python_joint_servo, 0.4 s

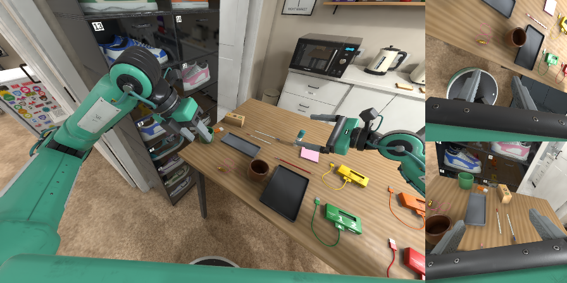R joints 6 70 3 124 -84 40 -46, 555 -317 1093, 67 66 -35, 74 -52 44, 110. L joints 75 33 -46 128 -89 98 70, 437 58 1149, 15 -46 -87, -38 -85 38, 53. Torso joints 631. Camera 136 3 1426, 72 4 -70, 5 -100 0
right.servo_j([0.099, 1.218, 0.046, 2.159, -1.471, 0.698, -0.810])
right.gripper.move(0.110)
left.servo_j([1.301, 0.571, -0.802, 2.240, -1.548, 1.717, 1.222])
left.gripper.move(0.053)
torso.move(0.631)

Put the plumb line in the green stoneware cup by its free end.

right.servo_j([0.101, 1.219, 0.046, 2.160, -1.470, 0.699, -0.809])
left.servo_j([1.415, 0.369, -1.117, 2.068, -1.643, 1.728, 1.462])
left.gripper.move(0.035)
torso.move(0.630)
